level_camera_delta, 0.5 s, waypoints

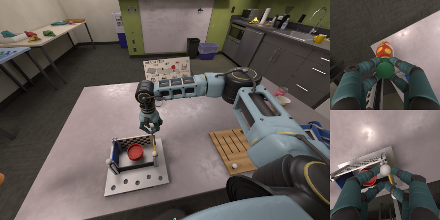R -64 473 342, 2 100 0, 99 -2 -14, 20, tips 18 -17 130, 19 19 131, -19 5 128, -19 -7 129. L -611 281 108, 0 100 0, 28 0 96, 16, tips 19 16 130, 19 -16 130, -19 -13 130, -19 12 130. Base. Camera 1427, 0 71 71, 100 0 0

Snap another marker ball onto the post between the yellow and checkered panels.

R494518502501503501485t500510497i500483494m500491495r500509496 L502497500500500500485t499475487i507536475m508528483r508471483 B500500500
